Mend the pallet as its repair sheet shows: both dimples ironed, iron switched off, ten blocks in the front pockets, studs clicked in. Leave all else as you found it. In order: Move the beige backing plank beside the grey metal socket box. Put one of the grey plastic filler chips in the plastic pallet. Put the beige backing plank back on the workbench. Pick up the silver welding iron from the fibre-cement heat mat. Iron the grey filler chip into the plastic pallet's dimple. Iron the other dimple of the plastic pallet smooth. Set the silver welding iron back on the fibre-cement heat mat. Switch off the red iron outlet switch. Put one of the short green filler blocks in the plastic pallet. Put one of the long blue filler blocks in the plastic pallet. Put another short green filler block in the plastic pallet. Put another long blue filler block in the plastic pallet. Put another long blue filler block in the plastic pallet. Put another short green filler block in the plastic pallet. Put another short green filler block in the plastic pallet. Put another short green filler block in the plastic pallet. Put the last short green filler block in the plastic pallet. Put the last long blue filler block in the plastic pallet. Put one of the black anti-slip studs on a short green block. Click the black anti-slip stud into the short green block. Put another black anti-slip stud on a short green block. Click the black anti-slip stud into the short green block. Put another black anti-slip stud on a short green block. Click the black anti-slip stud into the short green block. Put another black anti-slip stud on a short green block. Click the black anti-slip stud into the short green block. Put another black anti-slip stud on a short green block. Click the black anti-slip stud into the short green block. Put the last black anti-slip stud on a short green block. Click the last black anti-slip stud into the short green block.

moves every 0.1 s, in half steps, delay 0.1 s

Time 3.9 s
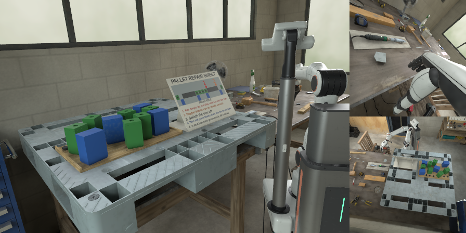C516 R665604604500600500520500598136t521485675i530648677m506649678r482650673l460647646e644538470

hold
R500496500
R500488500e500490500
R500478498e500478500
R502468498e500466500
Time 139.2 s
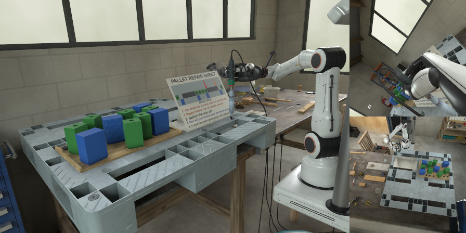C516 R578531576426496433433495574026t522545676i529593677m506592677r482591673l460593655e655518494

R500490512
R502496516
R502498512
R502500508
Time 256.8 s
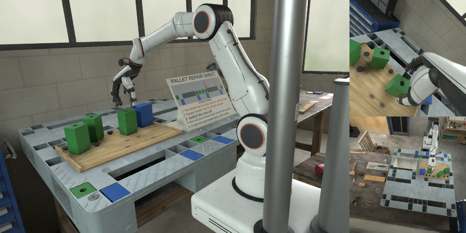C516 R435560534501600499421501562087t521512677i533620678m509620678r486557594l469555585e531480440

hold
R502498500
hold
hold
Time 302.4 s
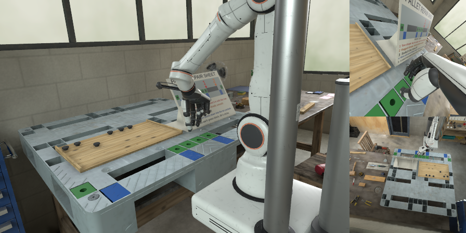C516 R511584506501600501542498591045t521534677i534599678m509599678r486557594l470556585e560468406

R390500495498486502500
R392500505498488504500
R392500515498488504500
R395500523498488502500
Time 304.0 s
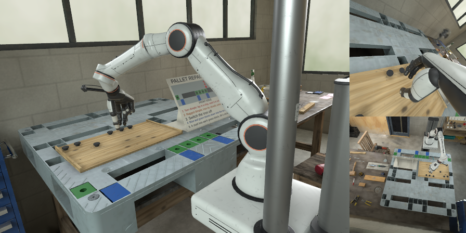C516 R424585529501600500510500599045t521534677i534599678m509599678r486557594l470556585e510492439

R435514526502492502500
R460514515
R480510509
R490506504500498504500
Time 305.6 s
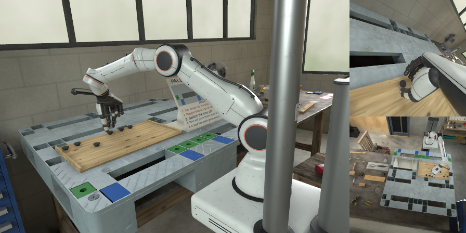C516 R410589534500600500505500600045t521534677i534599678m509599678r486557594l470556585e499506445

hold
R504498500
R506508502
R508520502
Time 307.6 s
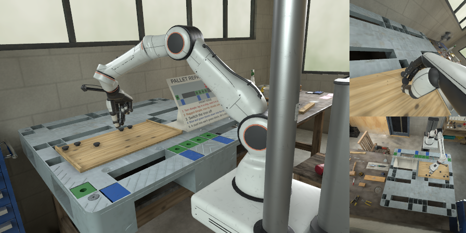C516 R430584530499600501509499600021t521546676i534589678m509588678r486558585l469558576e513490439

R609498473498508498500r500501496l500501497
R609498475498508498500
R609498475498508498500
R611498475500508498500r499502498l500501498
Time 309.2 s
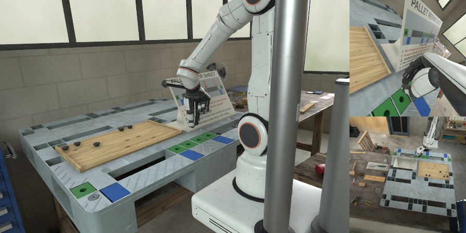C516 R524584518499600500531501595021t521546676i534589678m509588678r485560580l468560572e560468406

R600498551502508498500
R596498561502508496500
R590498567502508496500
R588498571502508498500
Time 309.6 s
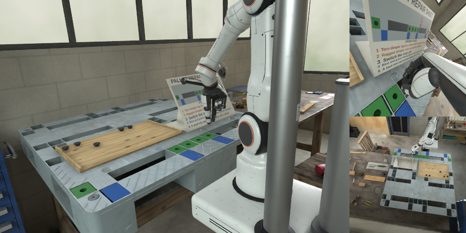C516 R542584528499600499535501594021t521546676i534589678m509588678r485560580l468560572e560468408

R590498571502508498500
R590498571502508498500
R588498571504508496500
R588496571504508496500
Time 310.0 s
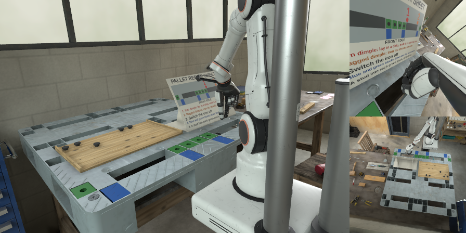C516 R563585545499600499541502591021t521546676i534589678m509588678r485560580l468560572e560470423

R588496571502508498500
R588498571502508498500
R586498571504508498500
R588496571504508498500
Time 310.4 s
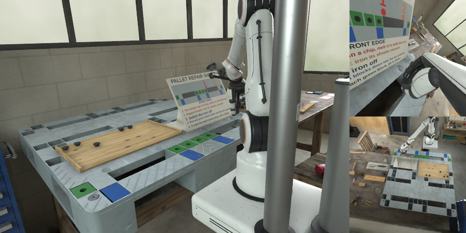C516 R579585558499600498545502589021t521546676i534589678m509588678r485560580l468560572e562473433

R588496571504508498500
R588498571502508498500t500510497i499493498r500501499
R586500569502508498500
R580516564504508498500
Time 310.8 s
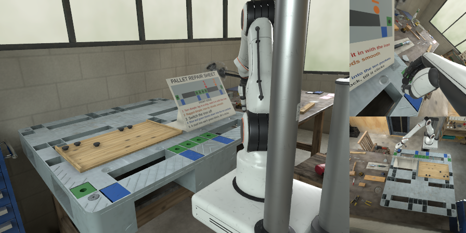C516 R598585573499600498550502586022t521546676i534589678m509588678r486560579l468560572e568479447

R568534556504506498500
R547538539504504498500
R527532523
R512518512504502496500
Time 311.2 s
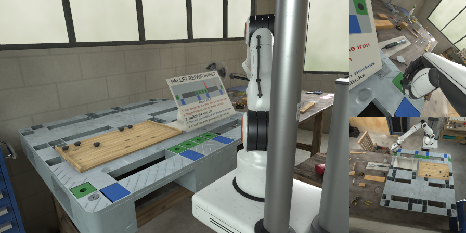C516 R611592583499600499553502584022t521546676i534589678m509588678r486561579l468560572e574488459

R506510508
hold
hold
hold
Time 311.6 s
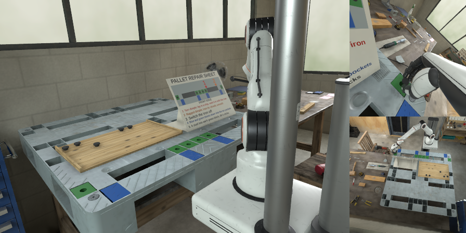C516 R612594585500600500554500584022t521546676i534589678m509588678r486561579l468560572e575490462

hold
hold
hold
hold
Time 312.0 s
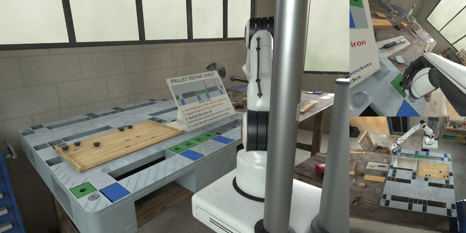C516 R612594585500600500554500584022t521546676i534589678m509588678r486561579l468560572e575490462

R496498496
hold
hold
hold
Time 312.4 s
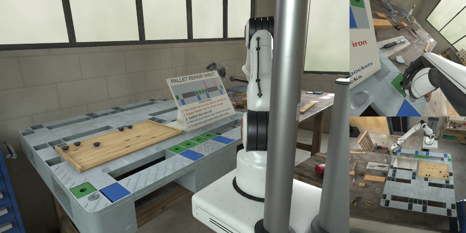C516 R612594585500600500554500584022t521546676i534589678m509588678r486561579l468560572e575489461

R498506494t502510498m500494498
R494514492
R494514494
R498508496t501509498i499495499m500496499
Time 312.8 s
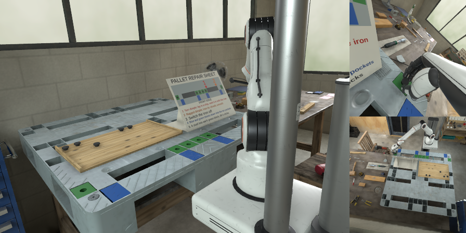C516 R611596584500600500554500584022t521545677i534589678m509587677r486561579l468560572e575490462

R500506498t500503499i500498499m500499499
Rt499500500i500501500m500501500
Rt500499500i500502500m500502500
R500500496t500498500i500502500m500502500
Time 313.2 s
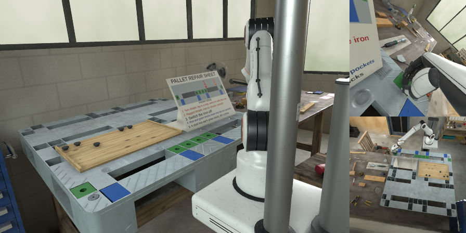C516 R611597584500600500554500584024t521544677i534590678m509589678r486561579l468560572e575490462

Rt500497500i500502500m500502500
Rt500494500i500504500m500505500r500499502l500499502
Rt500494500l501496504
Rt500493500i500501500r500499507l500499505
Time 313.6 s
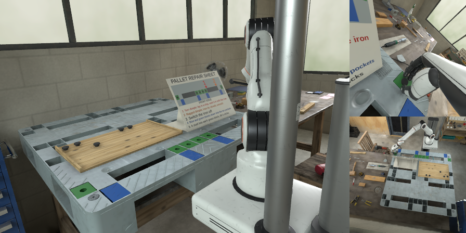C516 R611597584500600500554500584030t522542676i534594678m509593678r486560581l468558574e575490462

R498498496t500493500r500499505l501499506
R494490490t500493501r500498509l501499504
R488482484t500493501l501500503
R481482481t500499501r500499506l501500502
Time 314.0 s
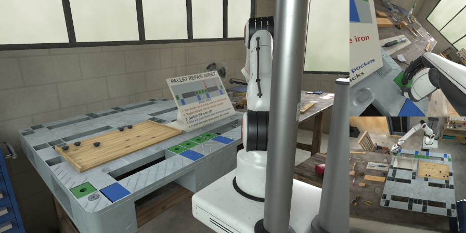C516 R610596583500600500554500584037t521536676i534594678m509594678r486558589l469557579e575489461

R479492477t500503500l500500502
R485500482r500500502l500500502
R494504492l500500502
R498512498
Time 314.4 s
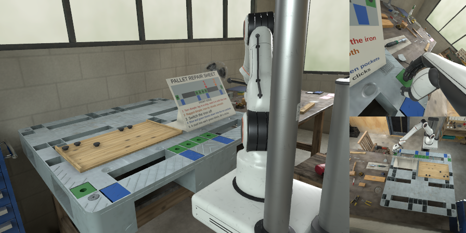C516 R607595580500600500554499584035t522538677i534594678m509594678r486557593l469557582e573486458

R500516498l501499501
R500522496i500501500l501499501
R498528496l501499501
Ri500503501
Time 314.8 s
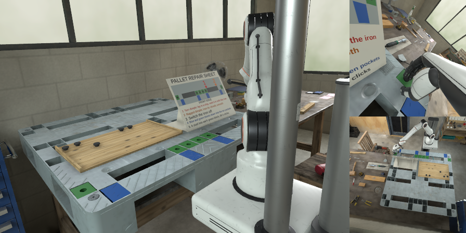C516 R608597580501600502554498584032t522538677i533591677m509592676r486557594l470556584e573487459

Ri500505502m500504502
Rl500500501
Ri501506502
R498522492t500497500i501510502m500508502
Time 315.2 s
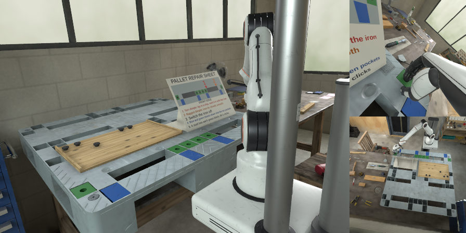C516 R607597580501600502554497584032t522538677i533591677m509592677r486557594l470556584e573487459

R496504490t500495500i501513502m500511502
R490482488t500496500i501514502m500512502
R480450485496500502500i501511502m500508502
R465426475i500501500m501500500
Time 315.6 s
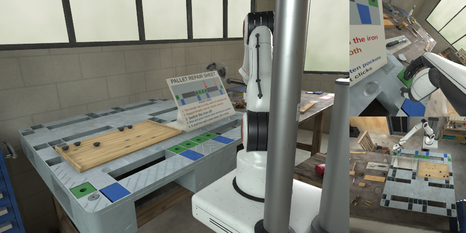C516 R605592578500600501554499584050t521534677i534605679m509604679r486557594l469556585e571484455

R443442458498498500500i500495499m500496499
R420474442498496500500i500494499m500495499
R408492437i500496499
R408498435498496502500
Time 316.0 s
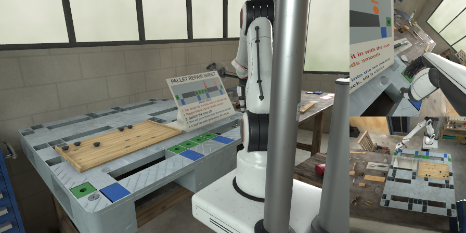C516 R592584570501600501553499585046t521534677i534601678m509600678r486557594l469556585e567478446

R408500433498496502500
R408500435498496502500
R406500435498496502500
R406500433498496502500
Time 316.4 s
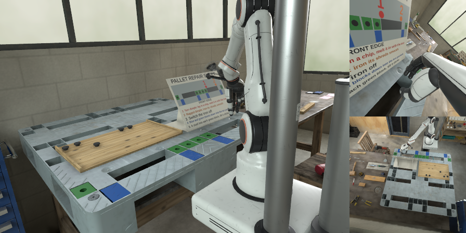C516 R570584554500600501550499586045t521534677i534599678m509600678r486557594l469556585e560472431

R408500433496496500500
R408500435496494500500
R406500435
R406500433498496502500
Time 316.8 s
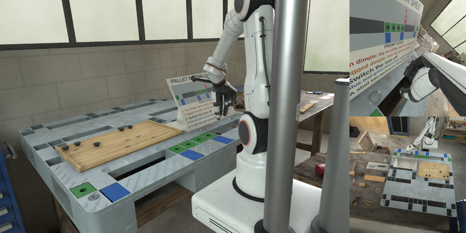C516 R551584540501600501548498588045t521534677i534599678m509600678r486557594l469556585e557469420

R408502435498496502500
R408502435496496502500
R408500435496494502500
R408500435
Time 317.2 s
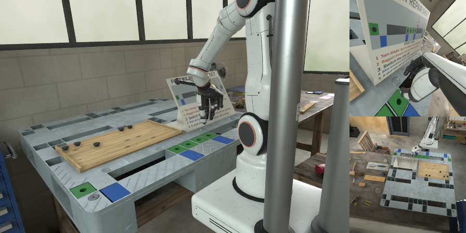C516 R531584527501600501545498589045t521534677i534599678m509600678r486557594l469556585e557468413

R408502437496496504500
R404502441496496504500
R400500445496496502500
R400500449496494502500
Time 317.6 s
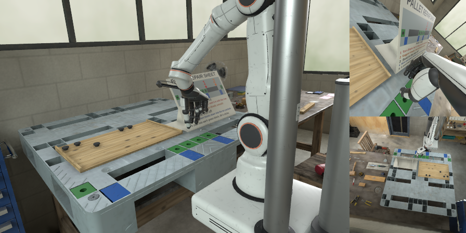C516 R513584515501600501543498590045t521534677i534599678m509600678r486557594l469556585e557468411

R397500455
R397502461498496502500
R393500467498494502500
R393500473
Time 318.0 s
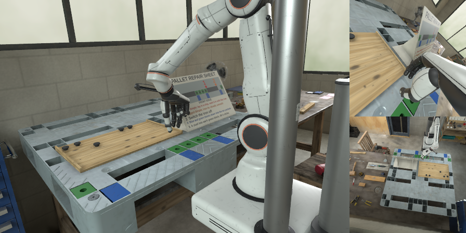C516 R488584506501600501540498592045t521534677i534599678m509600678r486557594l469556585e549469415

R391500479496496502500
R391500483498496502500
R392500487498494502500
R390500489
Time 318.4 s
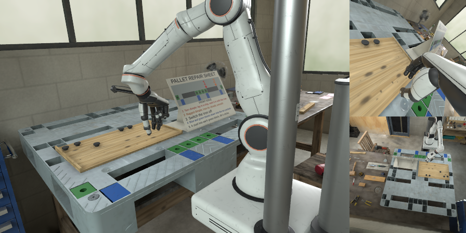C516 R468584502501600501538499592045t521534677i534599678m509600678r486557594l469556585e538472420

R390500489498496504500
R390500489500496504500
R394498489500494502500
R392498489
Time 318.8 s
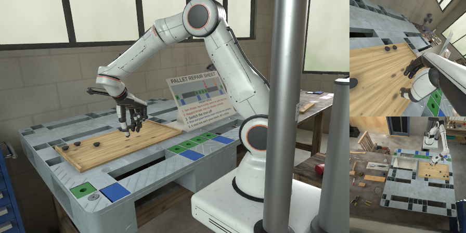C516 R440584500501600500535499594045t521534677i534599678m509600678r486557594l469556585e519481425

R394498489500496502500
R394500489500496504500
R396504489500494504500
R404510491
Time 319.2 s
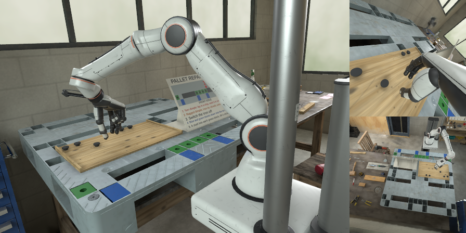C516 R417585497501600500532500595045t521534677i534599678m509600678r486557594l469556585e503493428

R430514494
R458514497500498504500
R480508499
R490504498
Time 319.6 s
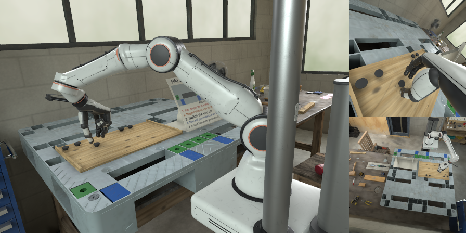C516 R406588496501600500531500595045t521534677i534599678m509600678r486557594l469556585e495501429

hold
hold
hold
hold
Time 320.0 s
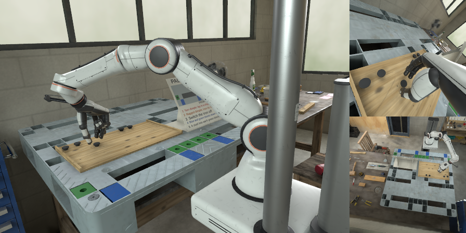C516 R404589496500600500531500595045t521534677i534599678m509600678r486557594l469556585e495502429

hold
R504498502
R506498504
hold
